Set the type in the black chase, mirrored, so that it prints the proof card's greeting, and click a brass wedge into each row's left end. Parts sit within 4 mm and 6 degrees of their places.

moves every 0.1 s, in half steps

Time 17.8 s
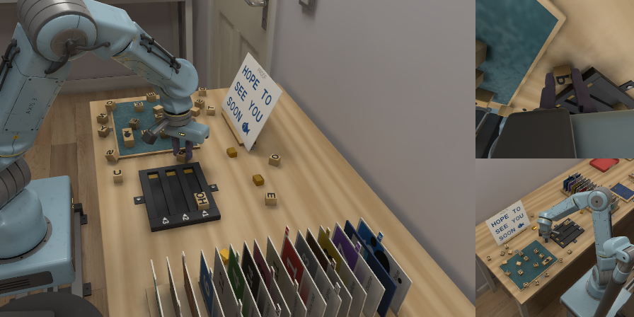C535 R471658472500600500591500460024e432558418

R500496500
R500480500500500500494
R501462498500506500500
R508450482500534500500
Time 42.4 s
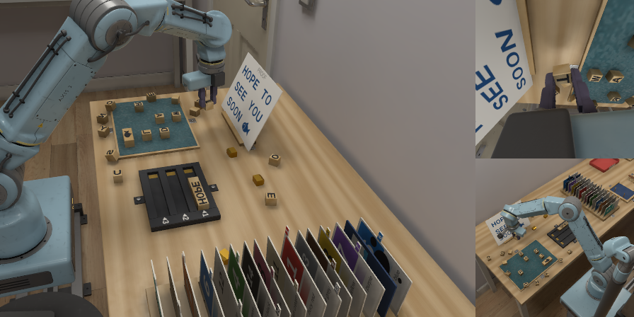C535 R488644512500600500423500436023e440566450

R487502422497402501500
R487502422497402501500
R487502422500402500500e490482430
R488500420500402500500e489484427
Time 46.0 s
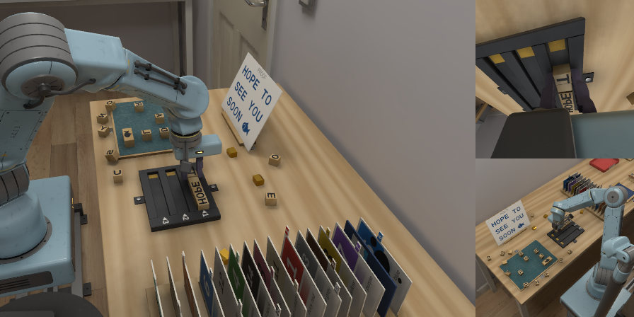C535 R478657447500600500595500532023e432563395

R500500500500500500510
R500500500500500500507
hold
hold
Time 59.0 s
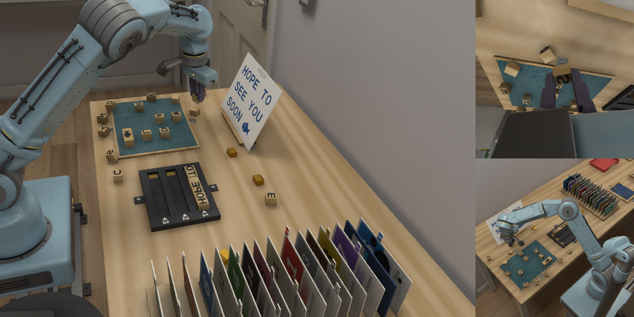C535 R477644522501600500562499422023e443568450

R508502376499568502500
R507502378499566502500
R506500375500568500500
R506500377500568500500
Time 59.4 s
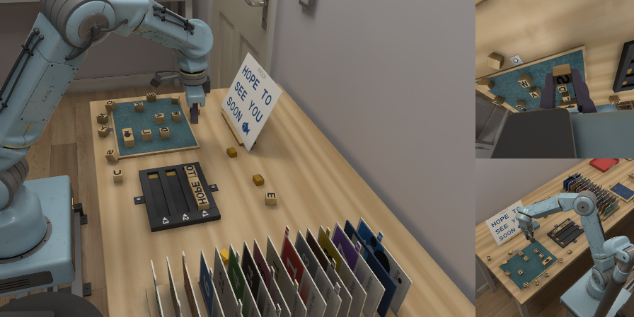C535 R478645494500600500514500401023e433558435

R508500381500568500500e453470450
R509500379500568500500
R508500376500568500500
R507500380499566502500
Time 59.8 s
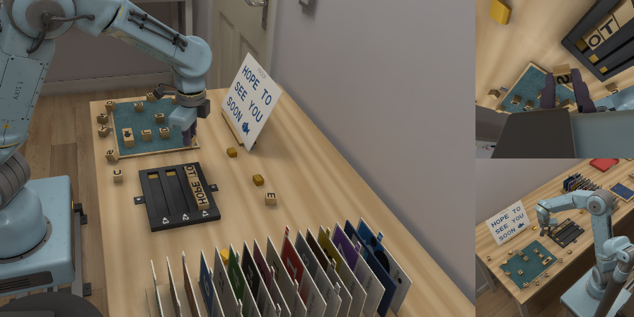C535 R479644467500600500463500407023e422551425

R507500378499568502500
R509500379500568500500
R508502381500566500500
R507504389500562500500e485496471
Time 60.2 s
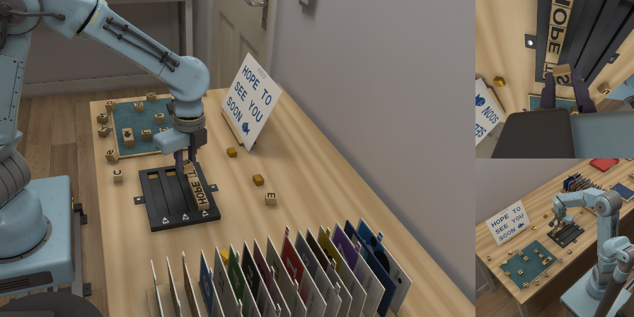C535 R481645440500600500422500438023e415549420

R506510404500552500500
R505518421500542500500
R504526453500526500500
R502528477498514499500
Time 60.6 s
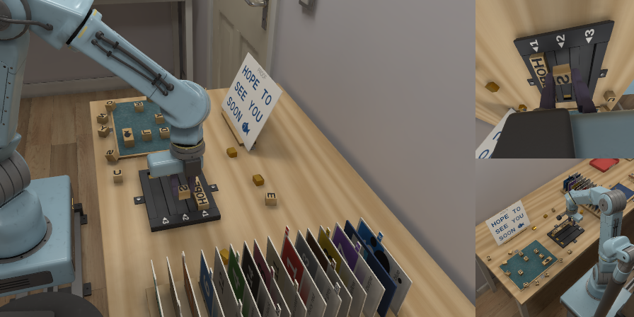C535 R481648423500600501406500466023e415549415

R501518494
hold
hold
hold
hold
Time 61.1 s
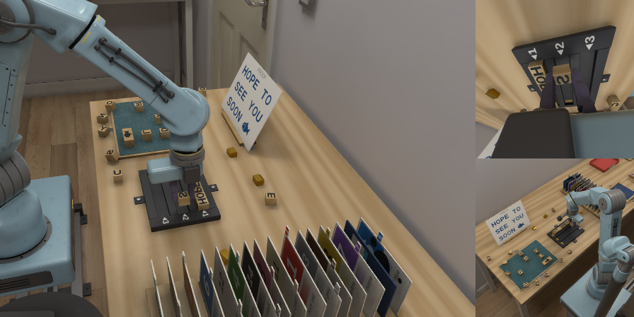C535 R482651423500600500405500468023e416550415

R499508497
R497518497
R497522497
R499522497
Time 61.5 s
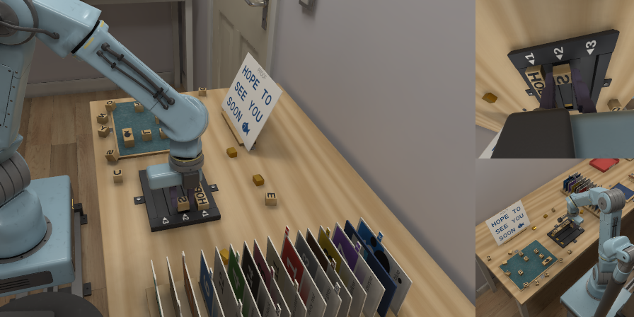C535 R481654422500600500405500468023e418550414

R502518496500502500500
R502510496
R501504498
hold
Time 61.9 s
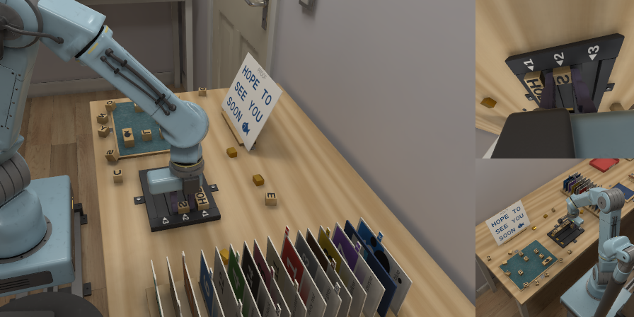C535 R481657421500600500405500469023e419551413

R500500500
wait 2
R500500500500500500510
R500500500500500500507
hold
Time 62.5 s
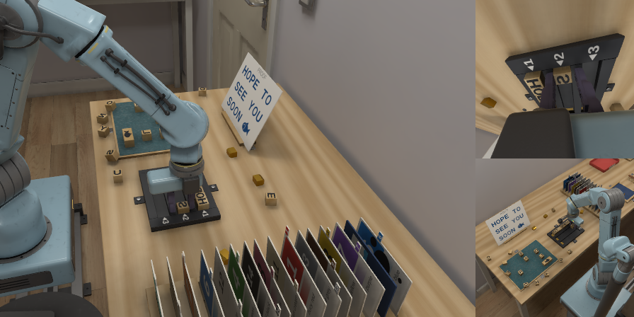C535 R481657421500600500405500469029e419551413

hold
R500492500
R502478501
R520468505500502500504
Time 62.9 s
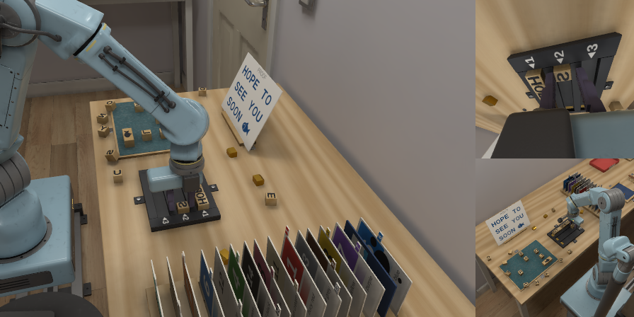C535 R481655421500600500405500468030e418550414

R545464512500508500500
R577470520502514501500
R605482526502520501500
R621496529500522500500e592552500
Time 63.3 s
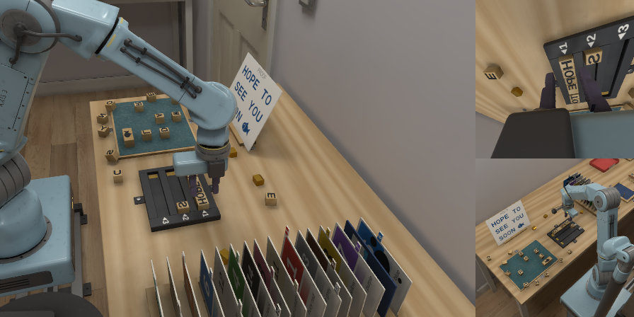C535 R497648425500600500402500478034e427555415

R629500530500524500500
R619502528500522500500
R603508525501520498500
R579516519501516498500
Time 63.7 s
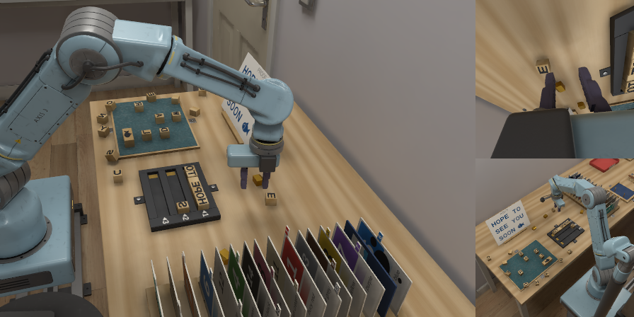C535 R523649431499600500400499495034e447568418

R548524511501508498500
R523520504
R508510502
hold
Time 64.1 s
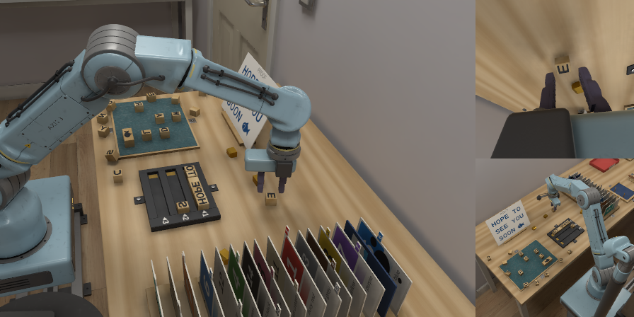C535 R530653433500600500400500498034e453574419

hold
R498500499500502500500
hold
R500500500500500500500
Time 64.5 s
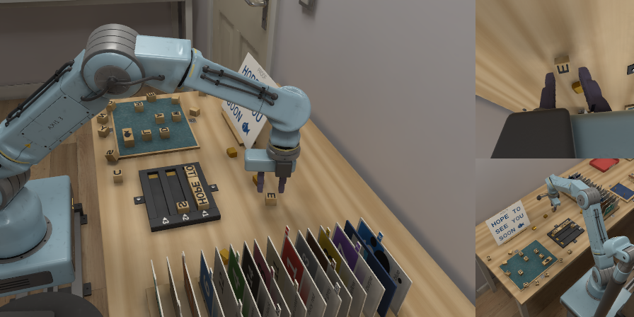C535 R530653433500600500400500499034e453574419

hold
hold
R500512500500496500500
R502524501500494500500
R502528501
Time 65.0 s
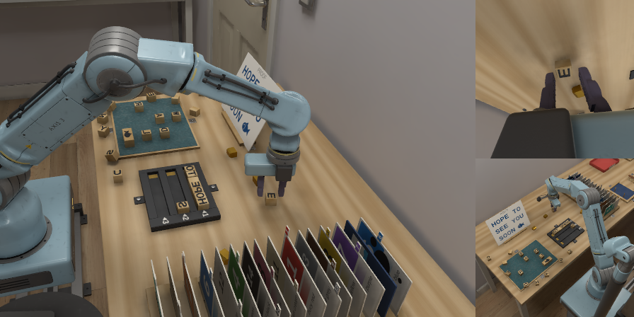C535 R530655433500600500400500497034e454575419

R500522500500498500500
R500514500
R500508500
hold
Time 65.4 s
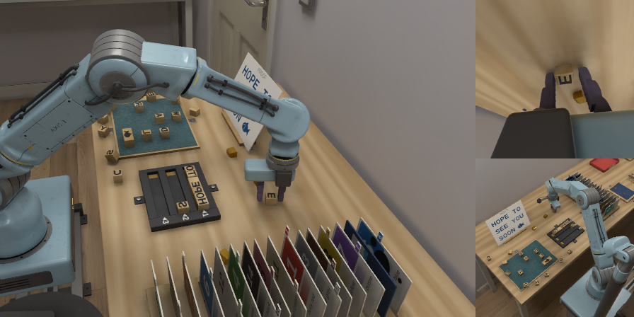C535 R530659433500600500400500496034e455576419

hold
hold
R500500500500500500485
hold
hold
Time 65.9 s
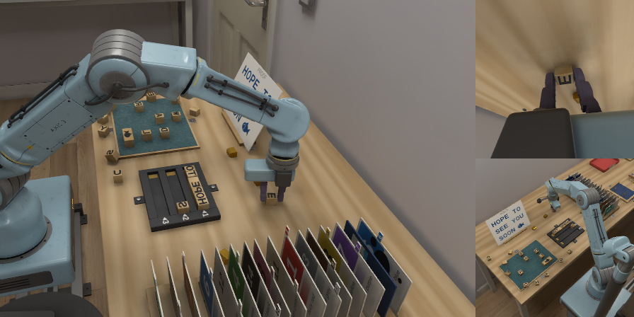C535 R530659433500600500400500496024e455576419

hold
hold
R500500500500500500494
R500490500
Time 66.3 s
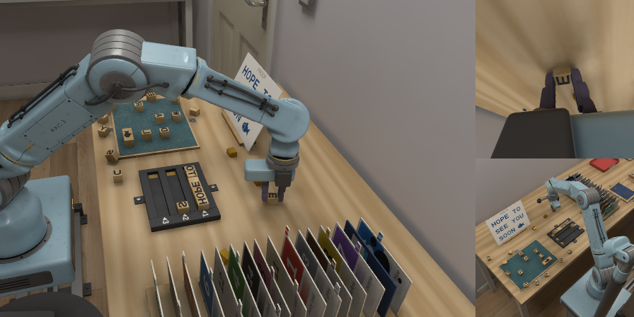C535 R530659433500600500400500496023e455576419

R500472500e494492495
R490452498500484500500e482482492
R476440495498456499500e466468487
R459446494498430499500
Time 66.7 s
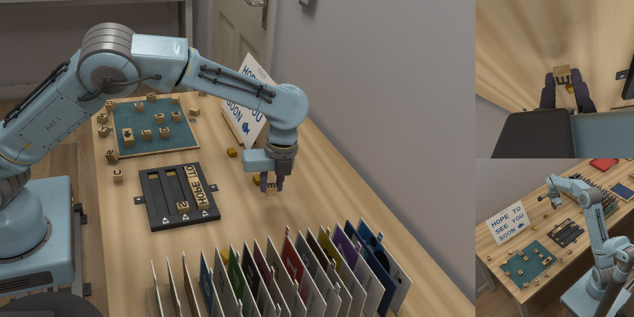C535 R527650432500600500402500480023e450572417

R449470492500412500500
R444490492499404502500
R442496491497400501500
R444500492498400499500e460476466
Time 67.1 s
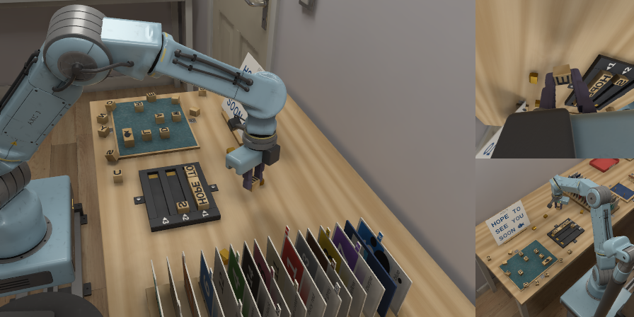C535 R517645431500600500431500427023e441564412

R444500492500400500500e461480465
R442500491499398502500e461480469
R443500494497400501500e460480473
R442502491498400499500
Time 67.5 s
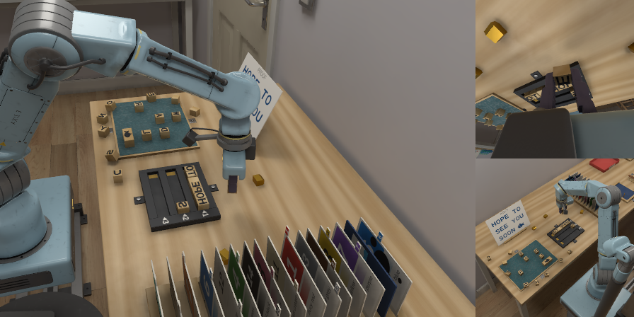C535 R503645429500600500511500401023e432560404

R444502492500402500500
R445500490499400502500
R445500490499400502500e462488472
R442502491499400502500e461490469
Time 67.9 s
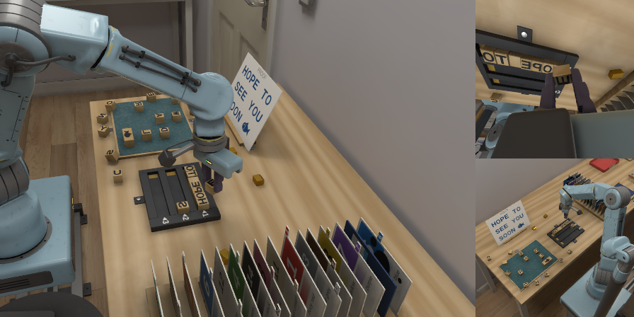C535 R490645427500600500577500437023e423556399

R444502492499402502500e460490473
R444506492499400502500e460492473
R442512491500400500500e464496468
R455520493500418500500
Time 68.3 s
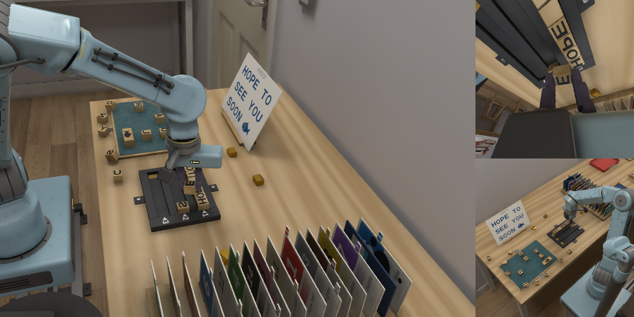C535 R479646426500600500600500498023e414554393

R472526494501450503500
R487524499501474503500
R496510500
hold
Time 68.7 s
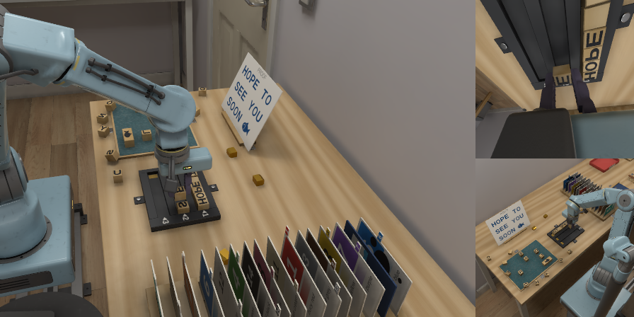C535 R474651425499600500595501532023e414556389

hold
hold
hold
R503510499499500497500
R504518500
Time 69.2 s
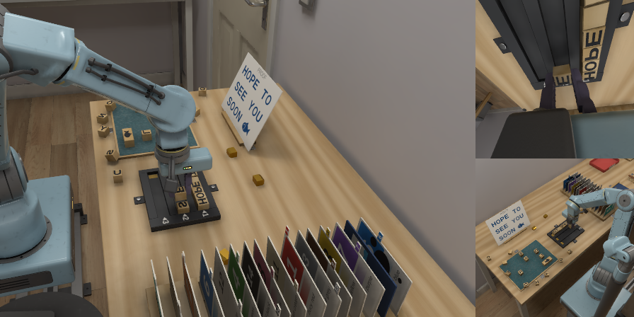C535 R474651425500600500595500532023e415556389

R502522501
R500522500
R501518498
R502512496
